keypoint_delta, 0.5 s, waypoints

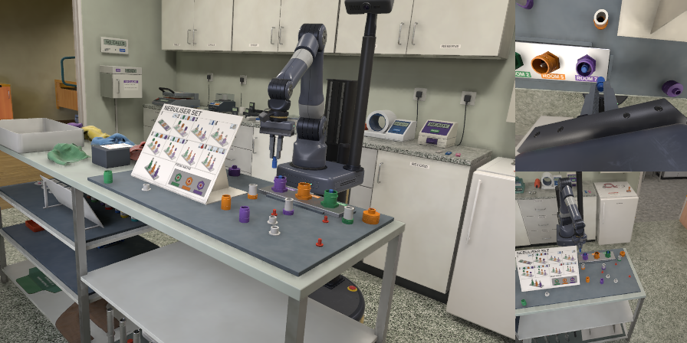R 77 279 1340, -1 100 0, -94 -1 34, 12. Base. Camera 421, 1 25 97, 100 -6 0

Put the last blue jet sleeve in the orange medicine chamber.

R588506404499499508506500494 B500500500
